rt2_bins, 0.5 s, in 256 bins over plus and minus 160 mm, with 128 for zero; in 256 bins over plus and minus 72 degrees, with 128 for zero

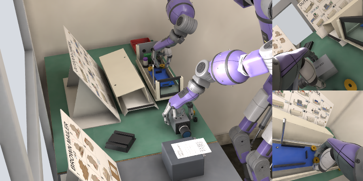R 454 -139 40, 1 0 -100, 83 -55 1, 22, tips 15 28 125, 24 64 126, 6 65 126, -10 41 66. L 493 212 -6, 0 2 -100, -100 3 0, 71, tips 15 -4 125, 24 -89 126, 6 -90 125, -10 -40 66. Base. Camera 907 1471 959, -17 -83 -53, -97 24 -6

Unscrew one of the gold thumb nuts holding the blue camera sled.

0 128 128 128 128 129 149 246 129 137 125 127 124 127 128 124 126 128 128 127 128 128 128 128 128 128 68 128 128 128 128 128 128 128 128 128 128 128 128 128 128 128
